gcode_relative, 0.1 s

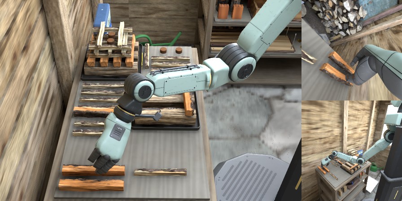R 385 675 99, 44 20 -88, -44 90 -1, 20, tips 19 29 149, 20 84 150, 8 52 89, -13 48 80. Base. Camera -137 1154 1015, 42 -59 -69, -81 -59 1

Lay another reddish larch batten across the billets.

G91 G1 X1.1 Y11.8 Z-5.1 A0.2 B-0.3 C2.4 S20.2
